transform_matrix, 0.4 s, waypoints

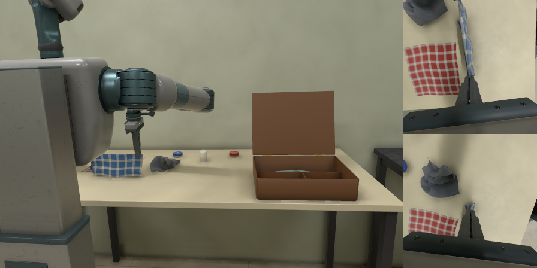R 576 -34 122, 9 2 -100, -100 -1 -9, 2. L 574 189 123, 9 -2 -100, -100 -1 -9, 3. Base. Camera -785 -544 535, 96 14 -23, 13 -99 -4
right matrix: 0.013 -0.996 0.090 0.576 -1.000 -0.011 0.019 -0.034 -0.018 -0.090 -0.996 0.122; gripper: 0.002
left matrix: 0.011 -0.996 0.094 0.574 -1.000 -0.012 -0.018 0.189 0.020 -0.094 -0.995 0.123; gripper: 0.003
base: 0.000 0.000 0.000

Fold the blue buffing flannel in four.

right matrix: 0.015 -0.978 0.206 0.533 -1.000 -0.011 0.021 -0.034 -0.019 -0.207 -0.978 0.094; gripper: 0.003
left matrix: 0.009 -0.977 0.215 0.531 -1.000 -0.012 -0.014 0.189 0.017 -0.215 -0.977 0.095
